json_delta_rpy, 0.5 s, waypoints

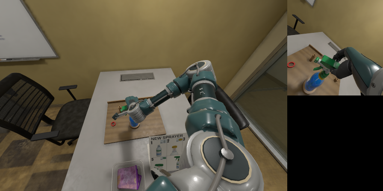R 496 -243 316, 30 -13 -95, 88 -34 32, 20, tips 15 30 124, 24 65 125, 6 65 125, -10 43 56, -22 42 51. Base. Head -39 47. Camera 115 -55 873, 53 -43 -73, -63 -78 0

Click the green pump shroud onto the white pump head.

{"arm": {"position": {"x": 1.5, "y": -0.8, "z": -7.5}, "rotation": {"roll": 0.4, "pitch": -1.1, "yaw": 0.7}, "grip": 0.06, "thumb": {"thumb_x": 4.3, "thumb_y": 34.1, "thumb_z": -15.4}, "index": {"index_x": -2.2, "index_y": -15.6, "index_z": -5.2}, "middle": {"middle_x": -0.9, "middle_y": -16.2, "middle_z": -7.3}, "ring": {"ring_x": -0.2, "ring_y": 0.3, "ring_z": -0.2}, "little": {"little_x": 0.4, "little_y": 0.0, "little_z": 0.0}}}
